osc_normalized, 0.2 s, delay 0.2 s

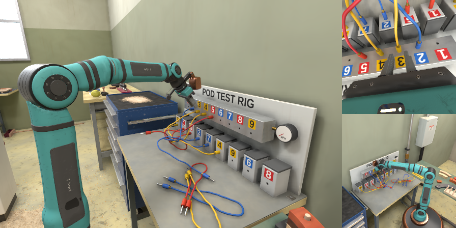R 747 22 231, 56 -20 -80, 33 95 -1, 27. Camera -61 -607 479, 68 68 -28, 70 -71 -2

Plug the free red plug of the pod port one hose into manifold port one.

[-0.089, 0.031, 0.113, 0.006, 0.006, 0.230, 0.50]
